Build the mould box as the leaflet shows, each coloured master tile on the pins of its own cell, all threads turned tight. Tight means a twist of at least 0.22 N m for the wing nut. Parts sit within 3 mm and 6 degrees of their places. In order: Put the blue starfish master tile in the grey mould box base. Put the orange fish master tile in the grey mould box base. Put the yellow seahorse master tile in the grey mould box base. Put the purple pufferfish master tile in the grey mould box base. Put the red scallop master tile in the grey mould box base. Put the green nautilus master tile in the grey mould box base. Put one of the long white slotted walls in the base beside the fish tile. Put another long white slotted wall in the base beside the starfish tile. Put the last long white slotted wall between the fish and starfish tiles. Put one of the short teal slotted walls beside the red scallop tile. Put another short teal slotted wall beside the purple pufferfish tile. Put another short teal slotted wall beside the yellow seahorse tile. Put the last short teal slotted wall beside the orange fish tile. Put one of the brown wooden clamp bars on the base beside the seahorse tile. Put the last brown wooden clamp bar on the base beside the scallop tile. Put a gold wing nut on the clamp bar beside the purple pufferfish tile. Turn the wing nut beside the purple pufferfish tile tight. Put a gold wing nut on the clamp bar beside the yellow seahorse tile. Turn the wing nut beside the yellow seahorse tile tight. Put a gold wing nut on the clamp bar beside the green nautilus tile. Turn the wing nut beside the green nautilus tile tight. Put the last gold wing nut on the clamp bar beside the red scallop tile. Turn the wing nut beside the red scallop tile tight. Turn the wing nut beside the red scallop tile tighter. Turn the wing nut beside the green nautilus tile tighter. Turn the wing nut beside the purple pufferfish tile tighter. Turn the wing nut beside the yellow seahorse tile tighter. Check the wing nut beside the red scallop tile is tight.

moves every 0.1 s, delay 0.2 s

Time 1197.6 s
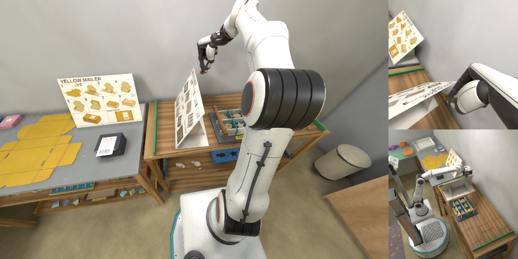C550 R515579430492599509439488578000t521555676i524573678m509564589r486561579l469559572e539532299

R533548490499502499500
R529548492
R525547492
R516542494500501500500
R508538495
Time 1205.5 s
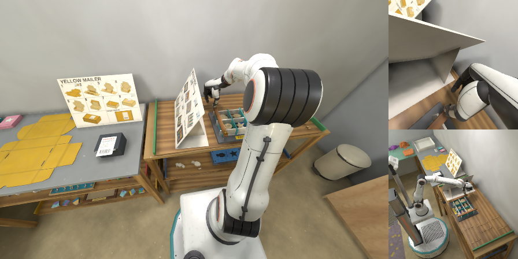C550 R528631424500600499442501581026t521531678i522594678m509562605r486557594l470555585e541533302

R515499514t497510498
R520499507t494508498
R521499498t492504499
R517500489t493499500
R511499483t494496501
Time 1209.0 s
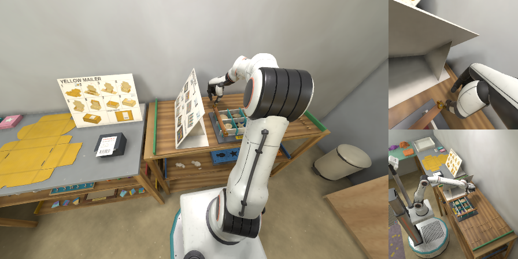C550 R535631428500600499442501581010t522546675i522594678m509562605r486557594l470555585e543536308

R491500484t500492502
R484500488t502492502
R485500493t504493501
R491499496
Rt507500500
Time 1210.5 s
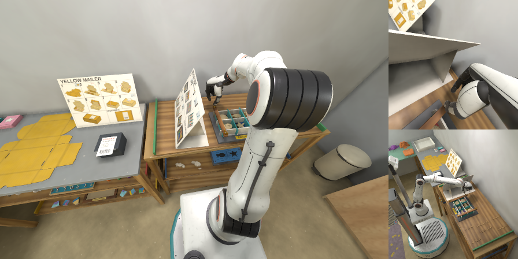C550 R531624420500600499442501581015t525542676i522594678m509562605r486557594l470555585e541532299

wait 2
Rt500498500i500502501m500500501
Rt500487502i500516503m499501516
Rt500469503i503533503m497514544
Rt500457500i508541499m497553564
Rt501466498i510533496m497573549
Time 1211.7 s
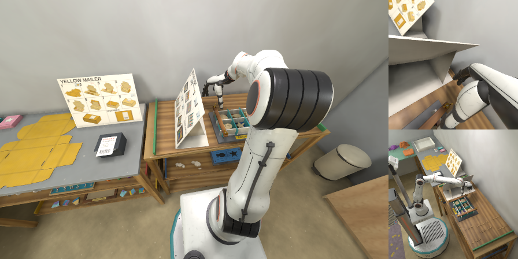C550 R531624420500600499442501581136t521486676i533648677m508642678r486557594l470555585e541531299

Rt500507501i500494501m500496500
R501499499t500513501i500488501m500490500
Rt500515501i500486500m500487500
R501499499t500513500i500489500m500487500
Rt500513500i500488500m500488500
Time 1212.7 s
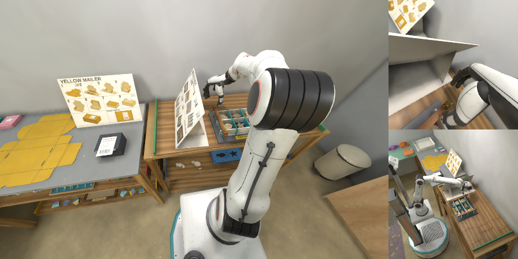C550 R531624420499600500441499581081t521516677i533617678m509620678r486557594l470555585e541531298

R501499499500499500500t500509500i500488500m500488500
R501499499t500509500i500488500m500488500
R502499498t500509500i500488500m500488500
R502499498501499501500t500510500i500488500m500488500
Rt500510500i500489500m500488500
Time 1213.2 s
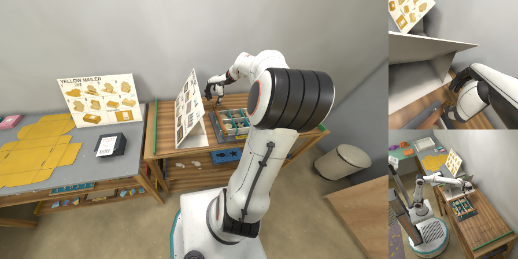C550 R532624420499600500440500580046t521531677i533597678m509600678r486557594l470555585e541531299

R501499498t500511500i500494500m500490500
R501499498t500510500i500496500m500495500
Rt500501499i500497499
R501499499501499500500t500506498i500495499m500495499r500500497l500500498
R502499499t500501500i500499500m500499500r499500500l500500499
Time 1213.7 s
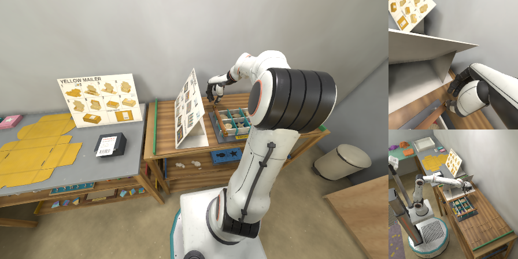C550 R532623420498600501440498580016t522547677i533584678m509585678r486557594l470555585e542531298

R502499498500499501500t500507499i500498500m500498499r500500499l500500499
R501499498500499501500t501512497i499496498m500496498r500500496l501501497
Rt500498500i500502500m500501500r500500501l500500501
R501499499t499495502
R502499499501499500500
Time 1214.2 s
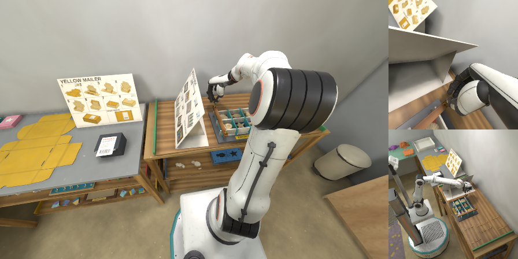C550 R533623419497600501438497579001t522557674i533578676m509580676r486557590l470556582e542531298

Rm500501501
R501499498l501500500
R501499498500500501500
hold
R501500499
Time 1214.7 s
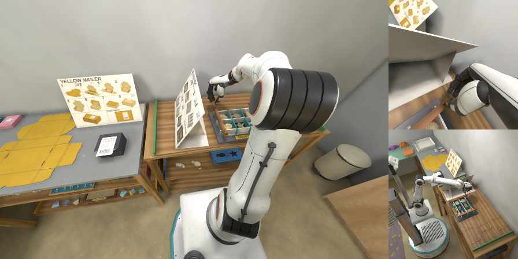C550 R534623419497600502437496578012t521549677i533583678m509584678r486557594l470555585e542531298

R501500499500499500500
R501499498
R501499498
R501499498501500500500
hold
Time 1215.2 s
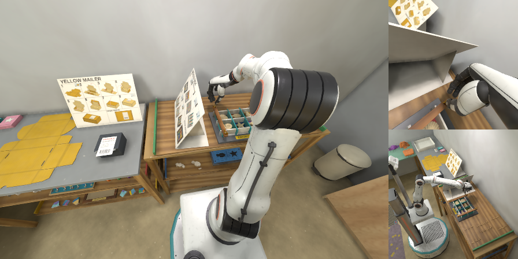C550 R534623419496600502437496577012t521549677i533583678m509584678r486557594l470555585e542531298

R501499499
R501499499500499501500
hold
hold
R500500499
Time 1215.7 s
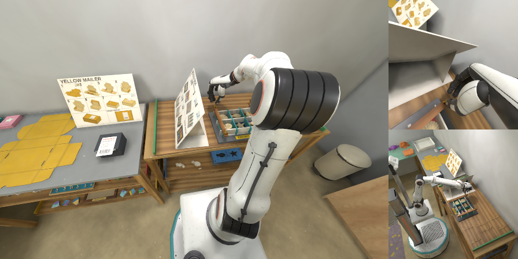C550 R534623419496600503436495577012t521549677i533583678m509584678r486557594l470555585e543531298

hold
hold
hold
R500500499500496500500
R500500499501493500500
R501501499501491499500
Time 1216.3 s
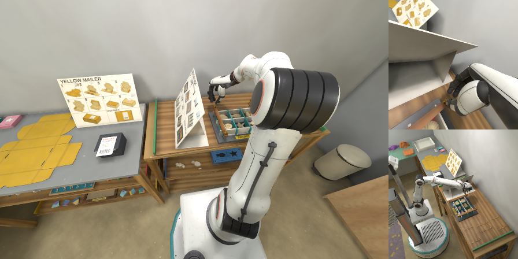C550 R534624419495600503436495577012t521549677i533583678m509584678r486557594l470555585e543531298

R501501499500489499500
R501502499499489500500
R501503499500489500500
R500507498500492500500
R500511498500495500500
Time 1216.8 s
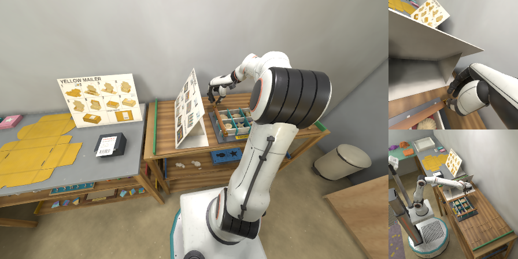C550 R535625419496600503423495564012t521549677i533583678m509584678r486557594l470555585e544533303

R501513499
R501511499500501501500
R500507499500512501500
R499502500500525501500
R498498500500532502500
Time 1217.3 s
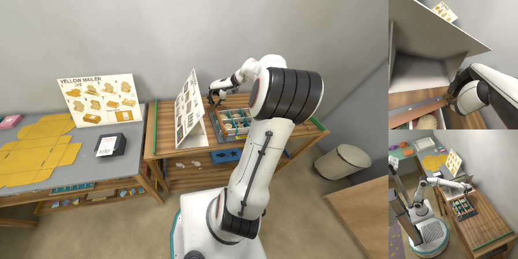C550 R535630419496600503418495557012t521549677i533583678m509584678r486557594l470555585e546535307

R499498500499534502500
R500498500499531503500
R500498500500527503500t502501499
R500499500499525503500t503502499m500498499
R501499501498523502500
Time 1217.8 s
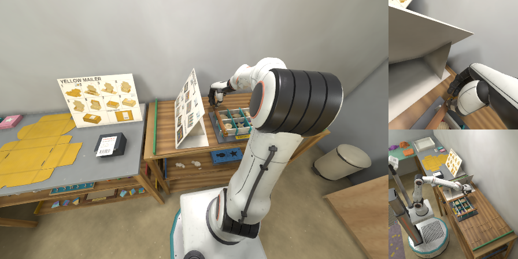C550 R534631419492600502461495592015t519548677i533583678m509585679r486557594l470555585e541530295

R501498501498522502500m499497499
R500498500498520501500
R500499500498519501500t502506499i500499500r500500498l500500498
R501499500498519502500t502510498i500497499m500495498r500500496l501500496
R501499500497519501500r500500496
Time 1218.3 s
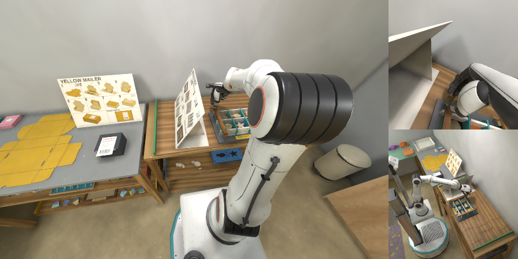C550 R534631420488599502503498600016t520547677i533583678m509585678r486557594l470555585e538529290

R501499501497519500500t502508498r500500496l501501496
R501499501497520501500t503506498i500501500m499496498r500500496l501501496
R501499501496522501500t503505499r500501496
R501500501494528500500m500496499r500501496l500501497
R502499501494532500500t504508498i500499500m500495499
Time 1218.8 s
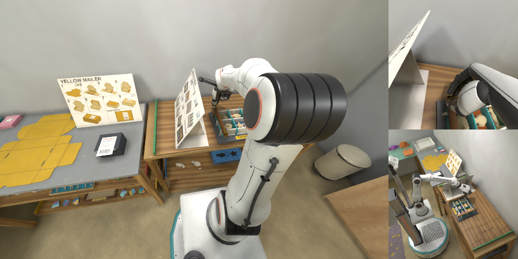C550 R535631420486599502539503592014t519548677i533580677m509586678r486557587l470556579e537529290

R502499501494532499500r500501497l500501497
R501500500495527498500r500501497
R501500500497515499500t506508498i500501500m499495498r499502498l500501498
R501500499498505500500r499502499l500501500
Rt508508498m499496498r499501501l500500501
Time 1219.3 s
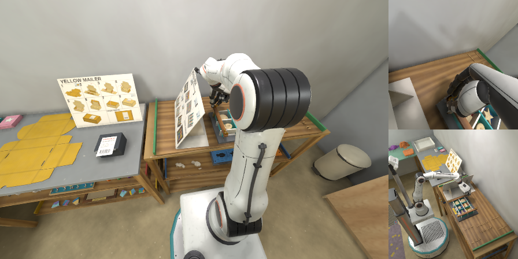C550 R536631421487599501581510558016t516546677i533580677m510586679r486558582l470558574e533532300

Rt508509498
R501499499499505500500t509512498i500499500m499494498r500501500l501500500
R501499499497517499500t509514497i499498500m499493498r500501498l501500499
R501499499496528497500i499497499m499492497l500501498
R502500500495532496500t509512497i500499500r500501498
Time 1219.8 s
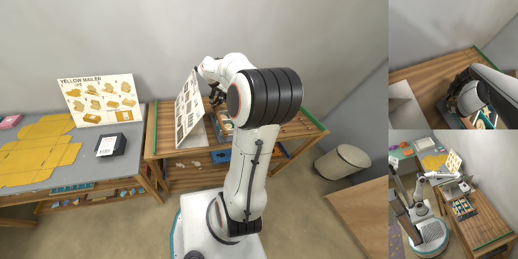C550 R536631421488599500584510553017t517546677i533581677m510587678r485560582l469558575e532533302

R502500500496528497500t509510497i500501500m498493497
R501500499498516498500t509509498m498493498r500501499
R501499499498506499500i500501500
Rt511512498m499492497
R501500498i500499500
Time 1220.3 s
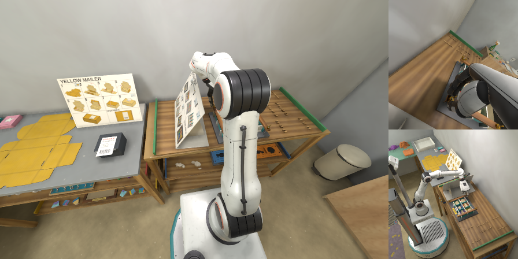C550 R536631421493600499599507511017t515546676i533580677m510588679r486561580l469559573e528539314

R501500498500497501500
R501500498502482503500t511511498i501500500
R501499498504469504500t510509498
R500498498505467504500t508508498i500501500m499494498
R500496499505472503500t504506499i500501501m499496499r500500501l501499501
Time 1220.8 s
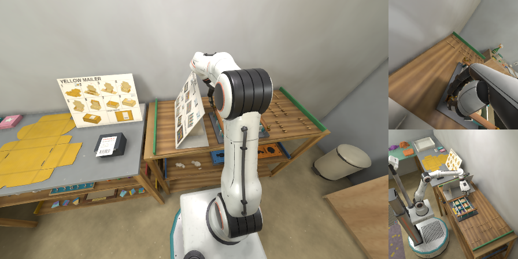C550 R536631421492600498597509523015t517547677i533580677m510586679r486561580l469559573e529537311

R500490499504482502500t502505499r500499501
R500483499503491501500
R500481499502496500500t500504499i500499500r500500501l501500501
R501485499501498500500t498496501i500502501m500502501r500498509l501497508
R501490500i500503500
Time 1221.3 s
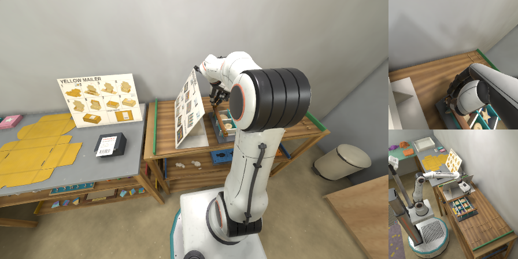C550 R535629421487599499578511562008t523552676i533581678m509582677r486560581l469559573e533531298

hold
Ri500501500r500500503l500500502
R500500499r500500503l500500503
hold
Rr500499502l501500502
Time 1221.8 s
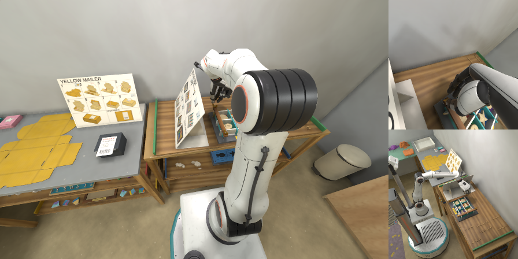C550 R536624421487599500576510564013t522549677i533584678m508583678r486558590l469555582e534531297

R501497496
R502493490r500499501
R503491481500501500500
R505493471500502500500
R506496461500502500500
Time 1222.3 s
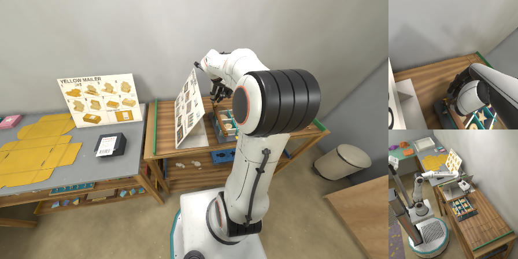C550 R536623419487599500576510564013t521549677i533584678m508583678r486557593l470555585e534530295

R508498453499503500500
R509498447499503500500
R510499443499503499500
R509500444498503499500
R509501446498503499500
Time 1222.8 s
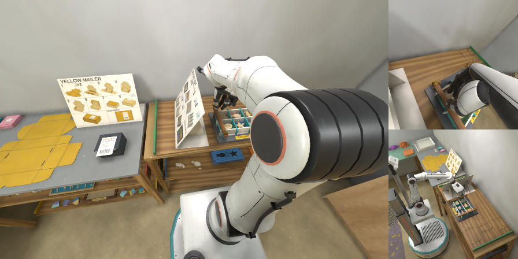C550 R539621398487599501579509561013t521549677i533584678m508583678r486557594l470555585e536527274

R508501452498503499500
R507503459498503500500
R505505471
R503507482498501500500
R501506491
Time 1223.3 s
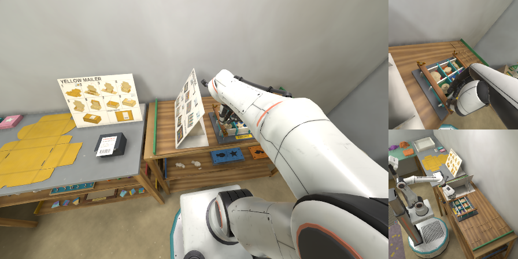C549 R544622371488599502583508556013t521549677i533584678m508583678r486557594l470555585e539529247

R501504496
hold
hold
hold
hold
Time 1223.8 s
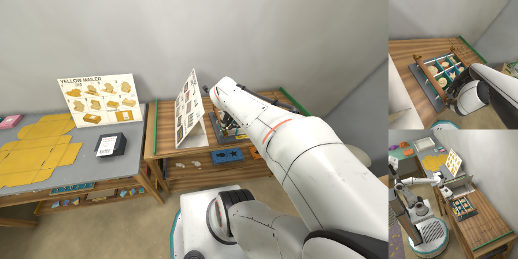C549 R545624365488599501583509555013t521549677i533584678m508583678r486557594l470555585e540531243

hold
R500500501
hold
hold
hold
R501500500499504499500
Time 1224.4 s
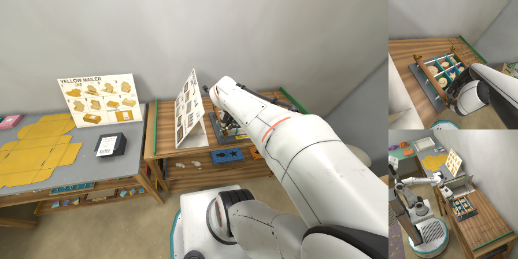C549 R545624365488599501583509555013t521549677i533584678m508583678r486557594l470555585e540530244

R501501500498509498500
R500502501498511498500
R500502501498512499500
R500502501498512499500
R500503500498511498500
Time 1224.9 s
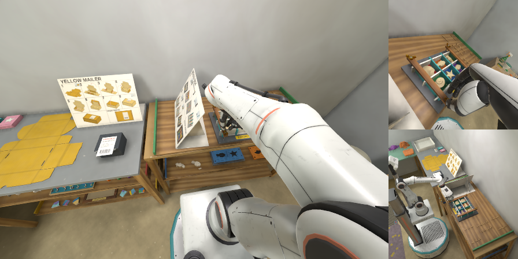C549 R545625365491600500590508543013t521549677i533584678m508583678r486557594l470555585e540529248

R501506500498509498500
R501510500498508499500
R500513500
R500513500500503500500
R501508500499512498500
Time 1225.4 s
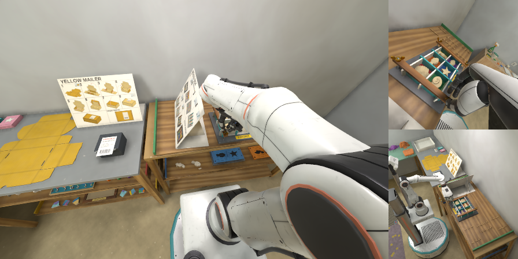C549 R546628365493600498596507526013t521549677i533584678m508583678r486557594l470555585e539527257

R501503500498522496500
R500500501498529495500
R500500500498533495500t500501500
R501500500498535495500
R501500500499537495500t502503500
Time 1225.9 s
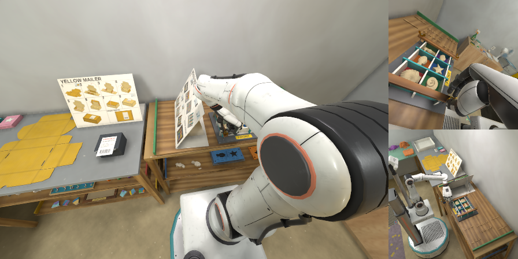C549 R546631365499600498599501490015t520548677i533584678m509584678r486557594l470555585e537526270

R501500499499537496500t504504499m500497498
R502500498499537498500t506504499
R502501498499537500500t507505499m500495497
R502500498499536500500t508506499
R502500498499532501500m499494497
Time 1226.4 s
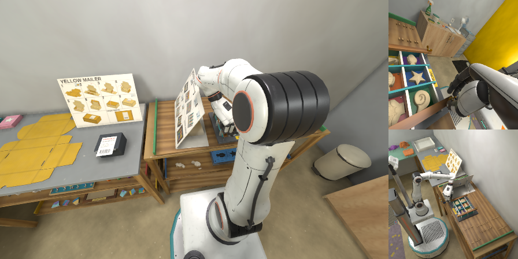C550 R547631365505600497575494434017t517546677i533584678m509587679r486557594l470555585e533529291

R501500498500527501500t509507499m499493497
R501500498500516501500t510507499m498492497
Rt511508499m498491497
R500500499499502500500t512508499m498490497
Rm499489496
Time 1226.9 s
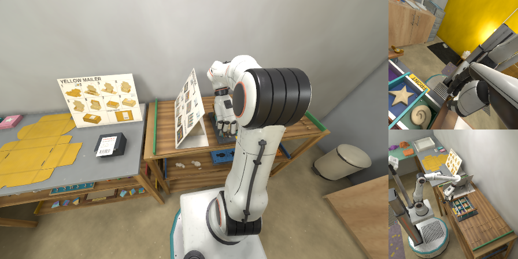C550 R547631364502600495532494406017t517547677i533584678m510588679r486557594l470555585e535532301

Rt512509498
Rt512509498m499489495
Rt513510498m498488495
R501499499
R501497499m498488495
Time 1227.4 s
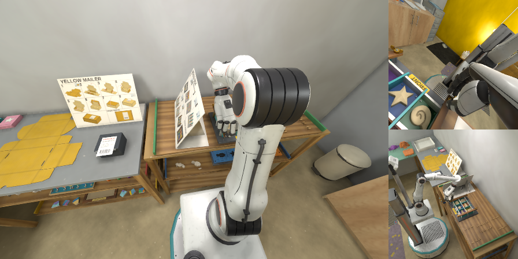C550 R547631364502600494532493405016t519547677i533584678m510587679r486557594l470555585e535532302

R501491500500500500500t513510497m499487494
R501485500500498500500t513511497
R501481500501498500500t512512496
R501483500501499500500t506512496m499489495
R500490500500499500500t493497501m501504502
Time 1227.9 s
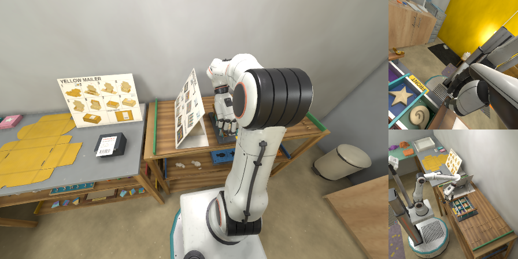C550 R547627364502600494535493406007t530553676i533584678m508579676r486557594l470555585e535532300

Rt490492503m501509504
Rt491492502m501509504
Rt496496501
hold
R501500499500496500500
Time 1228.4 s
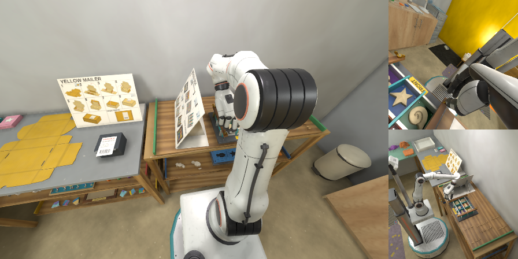C550 R547623364502600494536494407012t522550676i533584678m509583677r486557594l470555585e535531298

R500500499500492500500
R499499499500488500500
R500499500500485500500
R500500500500484500500
R500500500500483500500
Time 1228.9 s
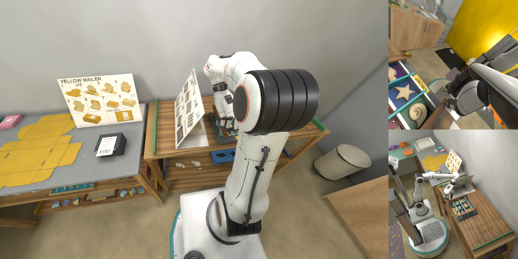C550 R547623364503600495549494413013t522549677i533584678m509583678r486557594l470555585e534531297

R500499499500483500500
R500500499500483500500
R500500500501483500500
R499501500501485500500
R500507499500491500500
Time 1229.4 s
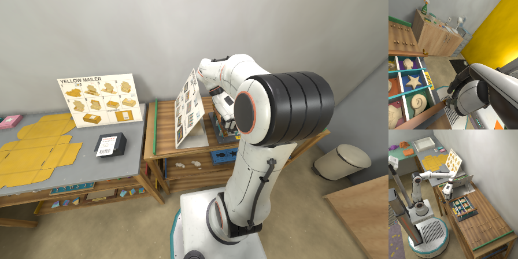C550 R547624365504600495574494433013t522549677i533584678m509583678r486557594l470555585e533529290

R500514499500496500500
R500516500
R500513499500502500500
R501507499500510500500
R502502499500519500500
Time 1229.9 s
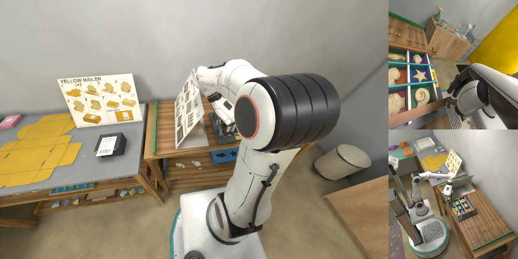C550 R546630365504600496582494443013t522549677i533584678m509583678r486557594l470555585e533528288

R502499499500526500500
R502500499500529500500
R502500498500530500500
R502500498500531500500
R501500498500531501500
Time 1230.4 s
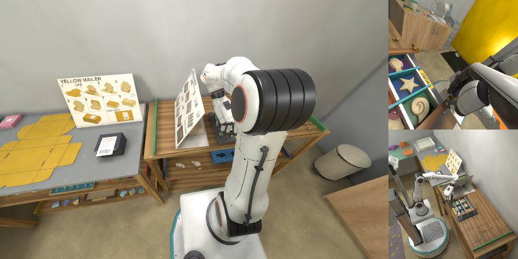C550 R547631364503600495551494414014t521548677i533584678m509584678r486557594l470555585e533531297

R501500497500530501500t503503499
R501500497500528501500t505505499m499496499
R499500498500524501500t509507499m499495498
R500500498500514500500t511509499m499492497
R502501499500505500500t512510498m499489496
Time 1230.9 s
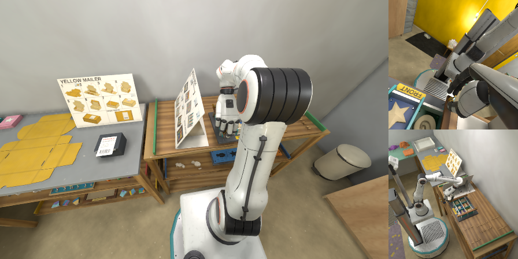C550 R547631363500600494498494400022t514544677i533584678m510590680r486557594l470555585e538533304

Rt513512498m499488496
Rt513513498m499488496
R504500499501498499500t508510498i500498499m499492496
R504501500501486499500t506512497i500497499r500501497l500501497
R504501500500473500500t505513497i500497499r500500496l501500496
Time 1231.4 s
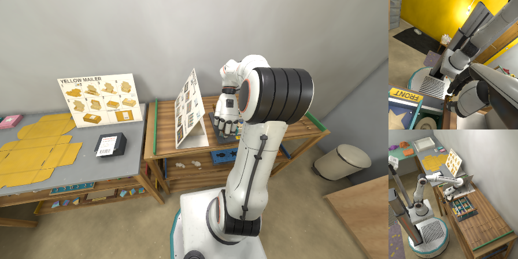C550 R546631363499600493491493401022t516544677i533584678m509590680r486557594l470555585e539534304

R503500501500467500500t505513497i499497499m500491497r500500496l501501496
R503499502500467499500t505516496i499496499m500490497r500500496l501501496
R502499501500471499500m500490496r500500496
R501499500501479499500m500493497r500501496l500501497
R501499499501498499500t503509497i500501500m500496498r500501496l500501497
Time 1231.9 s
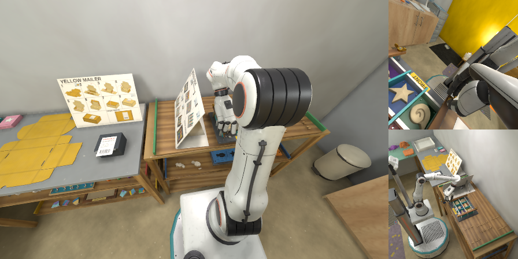C550 R547631364501600494542494409010t518550676i533578676m509585678r486557588l470557579e535532301

R501498498500515499500t502506498m500499500r499501496l500501497
R502499498499523500500t502505499i501503501m500499500r499501496l500501497
R502499497500523500500t503505499m500499500l500501497
R501499497500519500500r500502498l500501499
R500500498500514500500t506505499i500501500r500502500
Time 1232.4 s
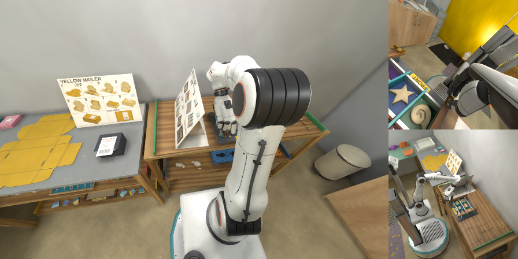C550 R547631364502600494531494405012t516549676i533579677m509586678r486558581l469559574e535532301

R500500498500508501500t508505499i500501500m499498499r500501502l501499502
Rr500500503l501498503
Rt510506499r500499503
Rt510509499i500499500m499495499r500500501
R500500499500498500500t510512498i499498500m499493498r500501498l500501499
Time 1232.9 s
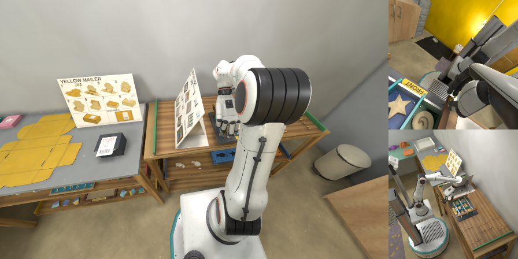C550 R547631364501600494515494401016t514547676i533581677m510588678r486560583l470558576e537533303

R500500500500483500500r499501497l500501498
R500500501501467500500t509511497r499501497l500501497
R500499501501465499500t507508498i500501500m499495498
R500496500500470499500t505504499i501502500m499497499l501500500
R501490500500482499500t502502500m500499500r500500501l501499501
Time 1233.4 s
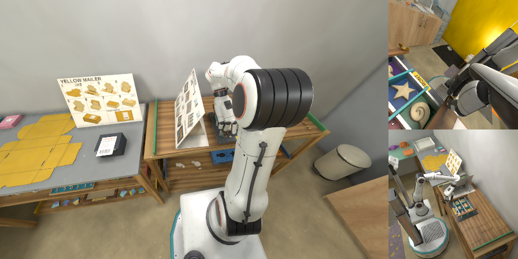C550 R547631364502600495547495412010t520550676i532579677m509585678r485560581l469559573e535532300

R501485500500492500500t500502500r500499503l501499503
R501484500500496500500t499499501i500503501m501501501r500497512l501497510
R500485500
R500490499r500499507
R500497499500500500500t500499500r500500502l500500502
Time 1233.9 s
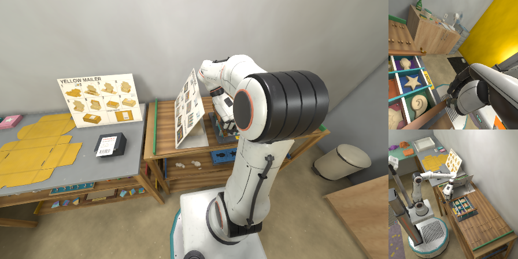C550 R547625365503600495568494427011t521551677i533583678m509584678r486558589l470556581e533529292

Rr500500501
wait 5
R500499500
hold
hold
hold
